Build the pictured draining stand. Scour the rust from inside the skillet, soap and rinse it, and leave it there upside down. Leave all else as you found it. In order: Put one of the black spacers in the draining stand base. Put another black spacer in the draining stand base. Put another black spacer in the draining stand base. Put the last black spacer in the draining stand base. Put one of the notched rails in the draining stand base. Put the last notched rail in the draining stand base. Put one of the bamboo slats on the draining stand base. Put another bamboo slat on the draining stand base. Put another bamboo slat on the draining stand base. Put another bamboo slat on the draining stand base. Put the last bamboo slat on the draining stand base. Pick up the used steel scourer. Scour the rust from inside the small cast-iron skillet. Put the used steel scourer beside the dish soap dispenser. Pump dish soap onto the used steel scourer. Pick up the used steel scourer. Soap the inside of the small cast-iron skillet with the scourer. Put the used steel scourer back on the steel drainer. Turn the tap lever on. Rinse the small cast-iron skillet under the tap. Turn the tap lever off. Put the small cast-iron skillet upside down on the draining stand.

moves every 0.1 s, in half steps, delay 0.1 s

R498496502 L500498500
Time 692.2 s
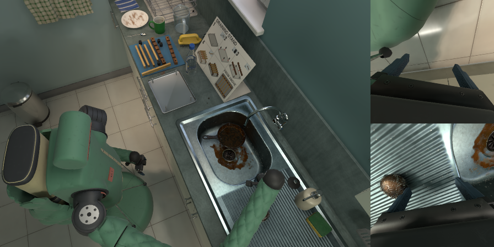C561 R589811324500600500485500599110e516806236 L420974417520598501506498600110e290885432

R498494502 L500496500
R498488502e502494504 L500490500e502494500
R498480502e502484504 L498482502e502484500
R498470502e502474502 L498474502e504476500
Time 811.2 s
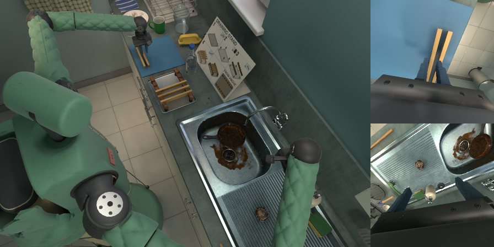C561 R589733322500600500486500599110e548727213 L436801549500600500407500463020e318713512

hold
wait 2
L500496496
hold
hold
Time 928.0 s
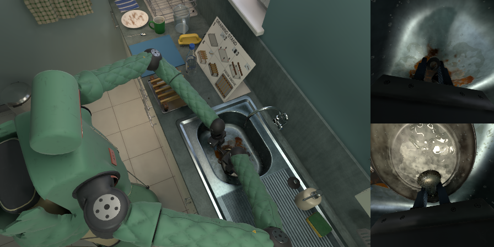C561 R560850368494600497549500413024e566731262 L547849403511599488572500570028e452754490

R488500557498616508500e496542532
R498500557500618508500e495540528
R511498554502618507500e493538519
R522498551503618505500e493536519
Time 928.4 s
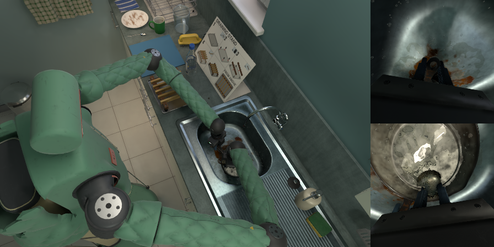C561 R559850379488599504469500405024e565737265 L547849403511599488572500570028e452754490

R532498545501616502500e494532517
R536500538500612500500e495530521
R543498527497612497500e495528521
R547498520494610499500e496526526
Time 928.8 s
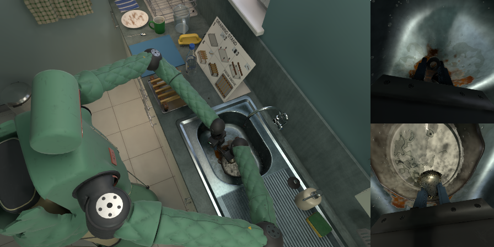C561 R566850388494599512409500458024e564741267 L547849403511599488572500570028e452754490

R553500509494616499500e495526521
R554500499494612499500e495524519
R534500494496574499500
R513498497498532500500
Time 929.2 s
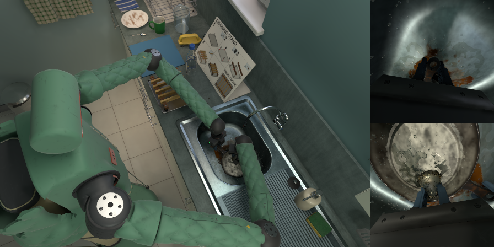C561 R577850389503600508406500533024e563744268 L547849403511599488571500570028e452754490

hold
hold
hold
hold
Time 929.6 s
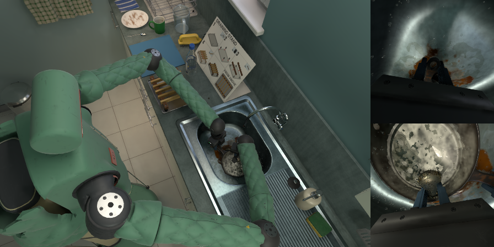C561 R577850388503600508408500538024e563745268 L547849403511599488571500570028e452754489

hold
R519500488498550501500
R538500472495596503500e493522502
R539500458497614503500e492520490
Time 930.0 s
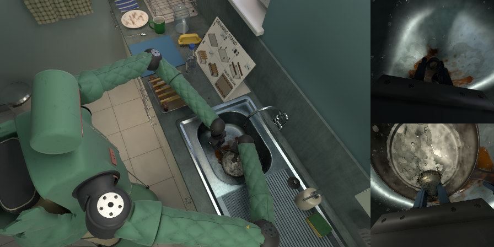C561 R580850387504600506419500558024e563746267 L547849403511599488571500570028e452754489

R531498450497618503500e490522481
R517500447498616501500e486526472
R506500444500618502500e485526468
R492500442500616502500e484524463
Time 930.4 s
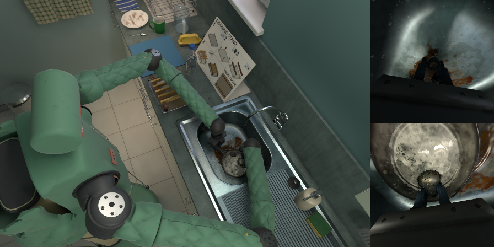C561 R586850377504600501488500599024e560749259 L547849403511599488571500570028e452754489

R481498444500616500500e482526463
R469500449498616500500e480528464
R461500457500612500500e481528470
R452500468500610500500e482530475
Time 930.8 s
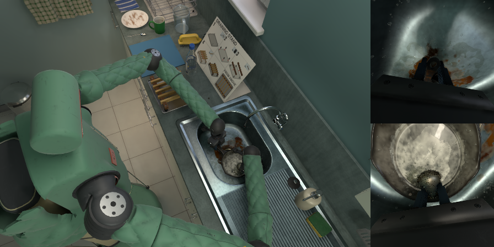C561 R581850366503600498565500576024e556753249 L547849403511599488571500570028e452754489

R447500474498606500500e482532481
R452500486498576500500e487528495
R462500497
R502494500496480499500
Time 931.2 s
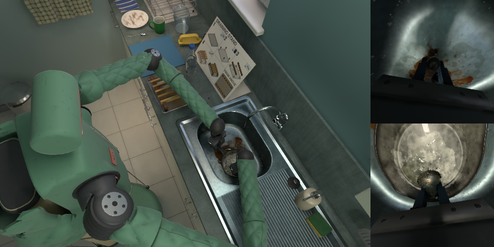C561 R572850362501600496597499524024e554757244 L547849403511599488572500570028e452754490

R548486499490432498500
R570484509491404496500e525468541
R563488528497394497500e525470549
R547494543499392498500e522478553
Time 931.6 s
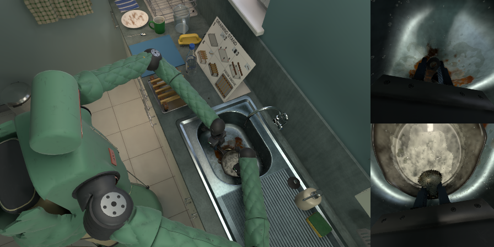C561 R581848364506600494573500568024e558751250 L548849403511599488572500570028e452754489

R534496554500388498500e520486559
R522496561500384498500e518488560
R507496564500386498500e516490562
R492494566500386498500e514492561
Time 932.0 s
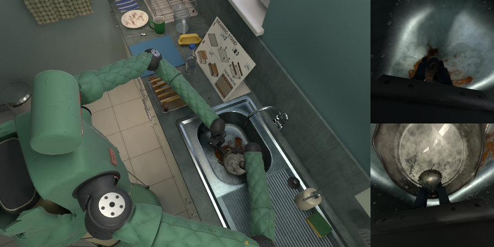C561 R588848375509600500500500600024e561747260 L548849403511599488571500571027e452754489

R478496563501384496500e512494559
R465494557501386496500e508496549
R451496548503386497500e508494543
R442496535502388499500e506492532
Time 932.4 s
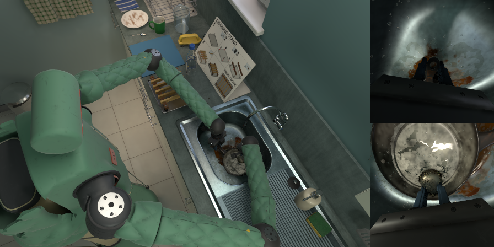C561 R583848388507599508426500567024e564744268 L547849403511599488571500571028e452754490

R435498521504384499500e505492522
R435496506504386499500e503492511
R434496494504384499500e502492507
R434498482502384500500e503492505
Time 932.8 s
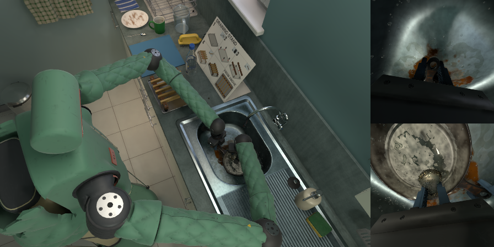C561 R570848391499599513401500490024e565740268 L547849403511599488571500571028e452754489

R441496473502384500500e503490503
R449496465500388500500e503488503
R460498453498390500500e504484501
R466502444498388500500e503486497
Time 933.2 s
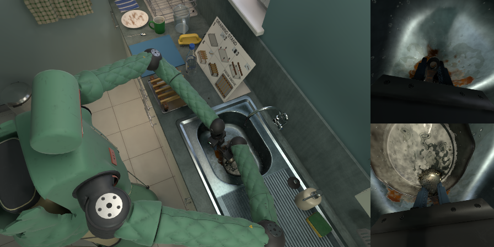C561 R559847385490599509440501420024e566736266 L547849403511599488572501570028e452754490

R474502438498386500500e503484495
R483500436499388498500e502482490
R501498436499386496500e502480490
R516500436499384498500e502478490
